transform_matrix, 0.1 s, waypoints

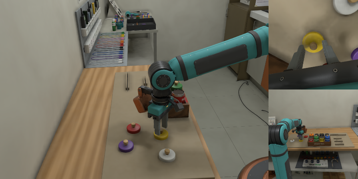R 650 223 896, 0 0 -100, 33 94 0, 42. Camera 497 961 1466, 29 -84 -47, -95 -30 -5
matrix: -0.944 0.330 0.001 0.650 0.330 0.944 -0.003 0.223 -0.002 -0.003 -1.000 0.896; gripper: 0.042

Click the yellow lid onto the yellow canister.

matrix: -0.944 0.330 0.001 0.650 0.330 0.944 -0.001 0.223 -0.001 0.000 -1.000 0.887
